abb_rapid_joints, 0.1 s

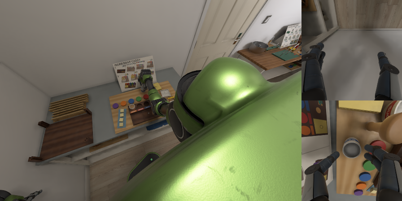R joints 28 31 63 13 -57 159, 655 -501 81, 0 0 -100, -98 18 0, 61, tips 0 -39 145, 12 39 147, -12 38 147. L joints 35 10 96 -39 -111 -75, 406 529 84, 11 8 -99, -86 50 -6, 126, tips 0 75 145, 12 -74 147, -12 -74 147. Torso joints 676. Base. Head -45 55. Camera 85 -51 871, 40 -40 -82, -70 -71 0
T_ROB_R: MoveAbsJ [28.0,31.2,63.2,13.5,-56.6,159.0], vmax, fine, tool0;
T_ROB_R: g_MoveTo 60.5;
T_ROB_R: Set_thumb [0.0,-39.2,145.0];
T_ROB_R: Set_index [11.5,38.5,146.9];
T_ROB_R: Set_middle [-11.5,38.2,146.6];
T_ROB_L: MoveAbsJ [35.4,9.8,95.7,-38.8,-111.5,-75.4], vmax, fine, tool0;
T_ROB_L: g_MoveTo 126.1;
T_ROB_L: Set_thumb [0.0,75.2,145.4];
T_ROB_L: Set_index [11.5,-74.1,146.5];
T_ROB_L: Set_middle [-11.5,-74.1,146.5];
Set_torso [676.1];
Set_base [0.0,0.0,0.0];
Set_head [-44.7,55.2];

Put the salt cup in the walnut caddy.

T_ROB_R: MoveAbsJ [28.0,31.1,61.7,13.8,-55.0,158.4], vmax, fine, tool0;
T_ROB_R: g_MoveTo 61.0;
T_ROB_R: Set_thumb [0.0,-39.5,145.0];
T_ROB_R: Set_index [11.5,38.8,146.9];
T_ROB_R: Set_middle [-11.5,38.5,146.6];
